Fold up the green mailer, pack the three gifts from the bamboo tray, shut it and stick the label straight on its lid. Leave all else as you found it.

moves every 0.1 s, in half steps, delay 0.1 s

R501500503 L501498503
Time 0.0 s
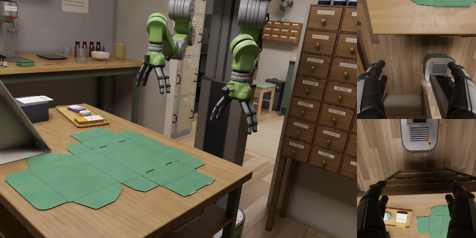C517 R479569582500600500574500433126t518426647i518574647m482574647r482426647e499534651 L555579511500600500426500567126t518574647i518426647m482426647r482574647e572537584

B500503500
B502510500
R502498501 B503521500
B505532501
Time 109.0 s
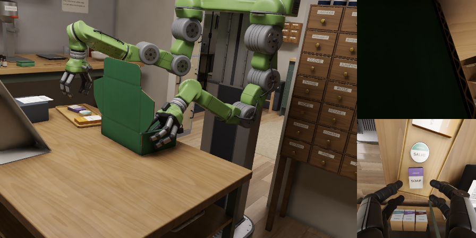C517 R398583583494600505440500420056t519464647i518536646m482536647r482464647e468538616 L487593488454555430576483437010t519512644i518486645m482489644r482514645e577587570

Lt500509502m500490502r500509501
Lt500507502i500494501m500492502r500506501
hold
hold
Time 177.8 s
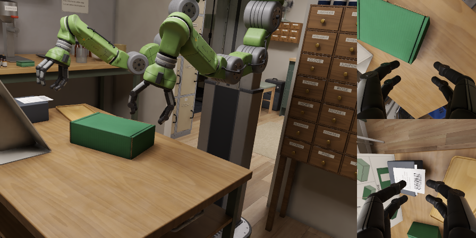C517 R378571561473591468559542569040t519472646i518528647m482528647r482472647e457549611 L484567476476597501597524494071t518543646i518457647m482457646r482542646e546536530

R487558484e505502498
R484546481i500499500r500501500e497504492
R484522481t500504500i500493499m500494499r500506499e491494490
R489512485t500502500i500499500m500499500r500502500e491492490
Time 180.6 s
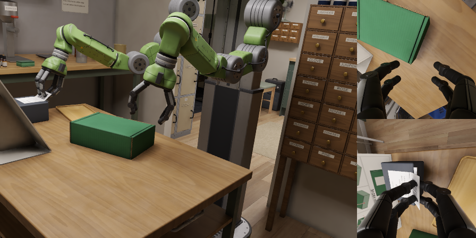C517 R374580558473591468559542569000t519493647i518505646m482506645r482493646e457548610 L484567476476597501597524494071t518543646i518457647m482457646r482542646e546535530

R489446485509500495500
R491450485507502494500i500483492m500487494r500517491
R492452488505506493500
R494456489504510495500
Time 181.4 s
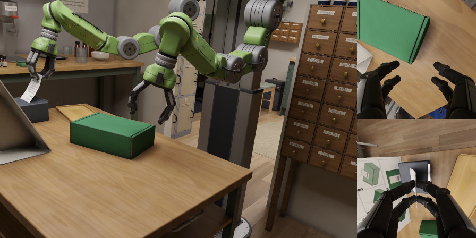C517 R370562553478595478567531567000t519493647i518504646m482506644r482494646e446531601 L484567476476597501597524494071t518543646i518457647m482457646r482542646e546535530

R571490457494494504500
R593498447491488507500
R597498446491486507500
R595498446491486505500
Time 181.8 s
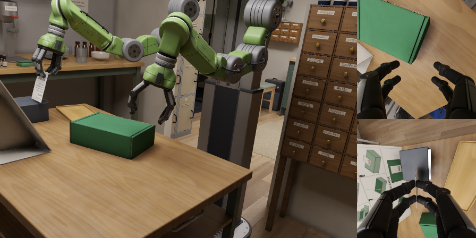C517 R381559545477594474565535568000t519493647i518504646m482506644r482494646e453535599 L483567476476597501597524494071t518543646i518457647m482457646r482542646e546535530

R595502446491486505500
R593502447490486504500
R593500447490488504500
R593500447490488504500t500515492m500488494r500518490
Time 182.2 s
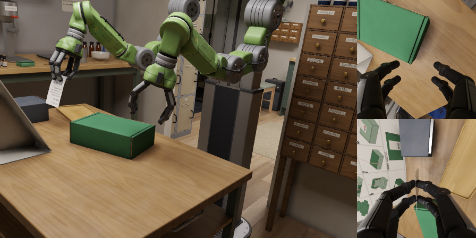C517 R400559534475591466556542571000t519493647i518504646m482506644r482494646e465543598 L484567476476597501597524494071t518543646i518457647m482457646r482542646e546535530

R593500447491486507500
R592500449491486507500
R592500449490488504500
R592500449490488504500
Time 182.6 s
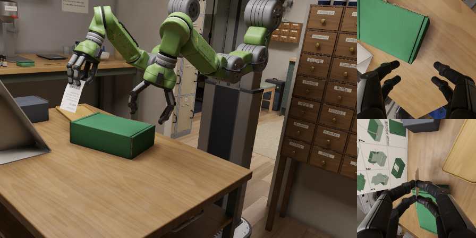C517 R419559522474587458547549573000t519493647i518504646m482506644r482494646e476548598 L484567476476597501597524494071t518543646i518457647m482457646r482542646e546535530

R590500448491486507500
R590500448491486507500
R593500447490488504500
R593502447490488504500
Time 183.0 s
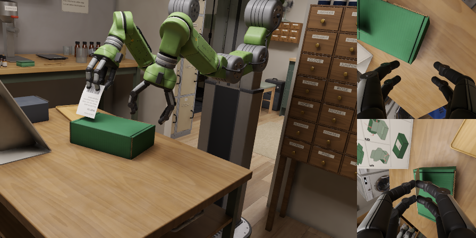C517 R438559511474583450538556573000t519493647i518504646m482506644r482495646e485552597 L484567476476597501597524494071t518543646i518457647m482457646r482542646e546535529

R586500453491488505500
R555498470494490504500
Rt500516492i500484492m500488495
hold
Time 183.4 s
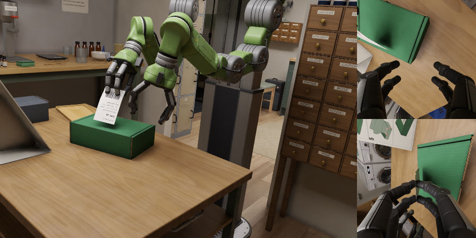C517 R454559501476579444531561573000t519493647i518504646m482506644r482495646e492553596 L484567476476597501597524494071t518543646i518457647m482457646r482542646e546535529

hold
hold
hold
R499498504
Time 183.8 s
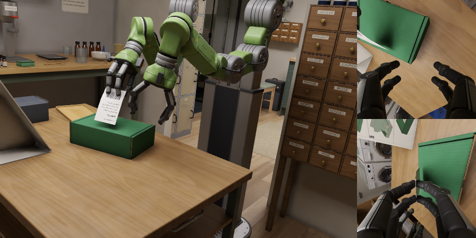C517 R454559501476579443530562573000t519494647i518504646m482506645r482495646e492553596 L484567476476597501597524494071t518543646i518457647m482457646r482542646e546535529

R498500506
hold
hold
R501500503
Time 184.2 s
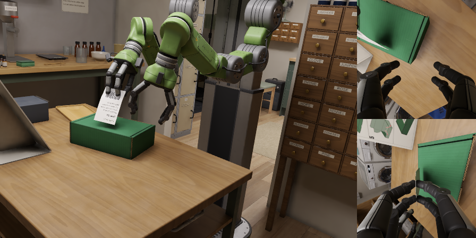C517 R454559501476579443530562573000t519494647i518504646m482506645r482495646e491554596 L484567476476597501597524494071t518543646i518457647m482457646r482542646e546535529

R500516504
R503532508
R507540516
R510534523
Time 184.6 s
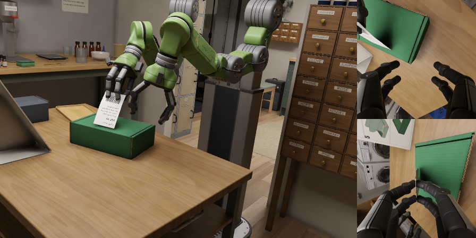C517 R454563502476579443530562573000t519494647i518504646m482506645r482495646e492555598 L484567476476597501597524494071t518543646i518457647m482457646r482542646e546535529

R510534528
R511532526
R510536523
R510536519
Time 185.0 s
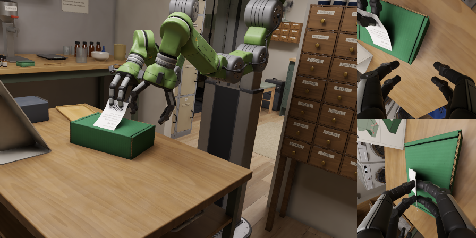C517 R456571507476579443530562573000t519494647i518504646m482506645r482495646e495559605 L484567476476597501597524494071t518543646i518457647m482457646r482542646e546535529

R507534516m500489496
R504530512
R503526508
R502522505503500499500
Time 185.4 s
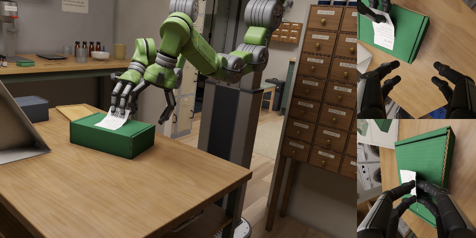C517 R457578510476579443530562573000t519494647i518505646m482506645r482495646e497562610 L484567476476597501597524494071t518543646i518457647m482457646r482542646e546535529

R502512501518500492500
R498502495535500484500
R497498492544500481500
R497500492547500480500
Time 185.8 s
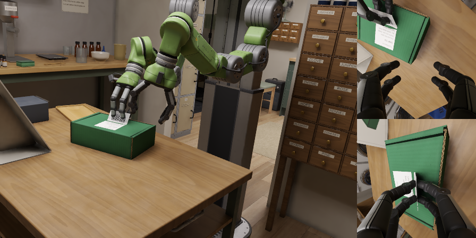C517 R457580510482588456534547581000t519494647i518505646m482506645r482495646e494559604 L484567476476597501597524494071t518543646i518457647m482457646r482542646e546535529

R499500493549500481500
R498502495546500482500t500512494i500487494m500491496r500514493
R498504499529500488500t500504498i500495498m500496499r500505498
R501504503t500499500i500499500m500500499r500499500
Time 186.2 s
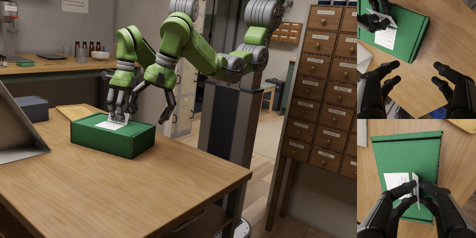C517 R457580508494599486538515591000t519494646i518505646m482507646r482495645e487545587 L484567476476597501597524494071t518543646i518457647m482457646r482542646e546535529

R502504505503500499500t500498500i500501500m500500499r500498500
Rt500498500i500501500m500501499r500498500
Rt500498500i500502500m500501500r500498500
Rt500494500i500507500m500505500r500494500
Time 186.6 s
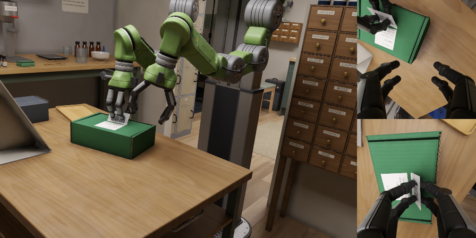C517 R457580509495599488538513592000t519491647i518507647m482510646r482493646e486543584 L484567476476597501597524494071t518543646i518457647m482457646r482542646e546535530

Rt500490500i500513500m500511501r500489501
Rt500492500i500513500m500509501r500491501
Rt500496500i500511500m500504501
Ri500507499
